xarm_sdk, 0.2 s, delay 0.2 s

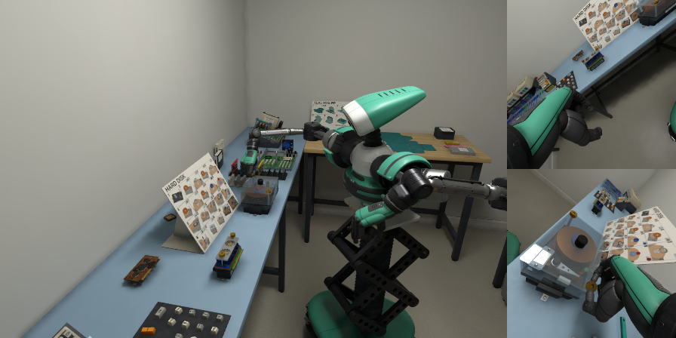R 446 -420 107, -2 -1 -100, 56 83 -2, 7, tips 17 30 107, 18 62 108, 7 43 66, -10 40 59, -21 40 53. L 330 402 224, -1 0 -100, -87 50 1, 21, tips 15 -22 125, 15 -72 126, 7 -43 74, -10 -40 66, -21 -39 60. Base. Camera 835 1078 762, -24 -90 -37, -96 26 -2
right.set_servo_cartesian([446.0, -419.7, 107.3, -179.1, -0.5, 145.7])
right.set_gripper_position(65)
right.move_thumb(17.1, 30.2, 106.8)
right.move_index(17.8, 61.7, 107.9)
right.move_middle(6.7, 43.5, 65.8)
right.move_ring(-9.7, 39.9, 58.7)
right.move_little(-21.1, 39.6, 53.2)
left.set_servo_cartesian([329.9, 402.4, 224.0, 179.7, -0.5, -120.0])
left.set_gripper_position(184)
left.move_thumb(14.6, -21.9, 124.8)
left.move_index(15.1, -72.1, 125.9)
left.move_middle(6.6, -43.3, 73.8)
left.move_ring(-10.1, -40.4, 66.3)
left.move_little(-21.0, -39.3, 59.6)
base.move(0.0, 0.0, 0.0)

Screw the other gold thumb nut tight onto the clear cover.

right.set_servo_cartesian([444.2, -418.8, 107.9, -179.7, -0.1, 95.4])
right.set_gripper_position(0)
right.move_thumb(17.5, 35.0, 104.2)
right.move_index(19.0, 53.7, 104.5)
right.move_middle(6.7, 44.0, 63.6)
right.move_ring(-10.6, 41.6, 56.5)
right.move_little(-21.2, 40.8, 51.4)
left.set_servo_cartesian([329.9, 402.9, 223.8, 179.7, -0.5, -120.0])
left.set_gripper_position(183)
left.move_thumb(14.7, -21.6, 124.8)
left.move_index(15.0, -71.9, 125.9)
left.move_middle(6.5, -43.3, 73.9)
left.move_ring(-10.1, -40.5, 66.4)
left.move_little(-21.1, -38.9, 59.3)
base.move(0.0, -0.2, 0.0)
